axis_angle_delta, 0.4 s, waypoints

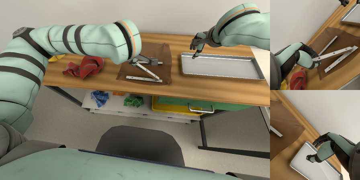R 524 -188 965, 0 0 -100, 100 1 0, 39, tips 12 13 105, 18 65 105, 4 65 105. L 424 57 978, 0 0 -100, -100 -1 0, 11, tips 13 -29 104, 17 -52 105, 3 -52 105. Base. Head 8 55. Camera 146 9 1312, 42 8 -90, 14 -99 -2

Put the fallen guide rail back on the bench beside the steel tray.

right position: 0.0 0.0 0.0; gripper: 4.0; thumb: 0.0 -0.1 0.0; index: 0.0 0.1 0.0
left position: 1.2 0.8 6.4; gripper: 0.0; thumb: 0.0 -1.0 -0.3; index: 0.0 0.6 -0.2; middle: 0.0 0.3 -0.1
base: 0.0 0.0 0.0
head: 0.2 0.0
